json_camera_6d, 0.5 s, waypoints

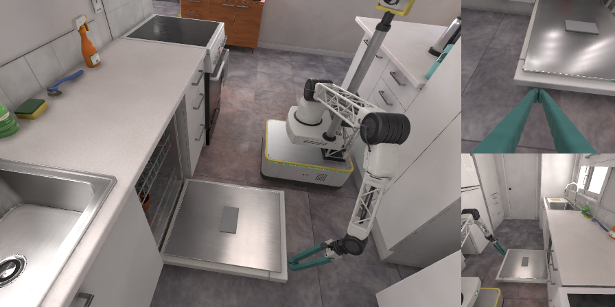R 361 632 1302, -49 57 66, 14 -69 71, 0. Camera 1472, 7 -71 -71
{"arm": {"position": [0.361, 0.632, 1.302], "rotation": [-0.860, -0.438, -0.262, 0.139, -0.695, 0.706], "gripper": 0.000}}

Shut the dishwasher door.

{"arm": {"position": [0.341, 0.681, 1.354], "rotation": [-0.848, -0.451, -0.278, 0.136, -0.693, 0.708], "gripper": 0.000}}
